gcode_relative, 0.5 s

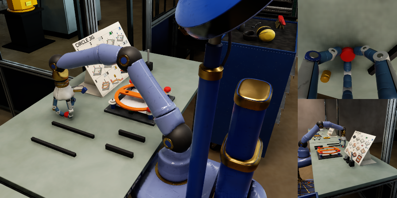R 604 -22 15, 0 0 -100, -5 100 0, 30, tips 0 -22 147, 20 12 146, -20 12 146. Base. Camera -188 760 747, 37 -76 -53, -90 -44 0

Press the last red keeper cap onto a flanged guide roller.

G91 G1 X-5.7 Y-4.3 Z17.3 A0.0 B0.0 C0.0 S13.1
M100 (thumb) 0.0 6.1 -3.4
M100 (index) -6.0 -4.6 -3.7
M100 (middle) 7.0 -3.2 -3.9
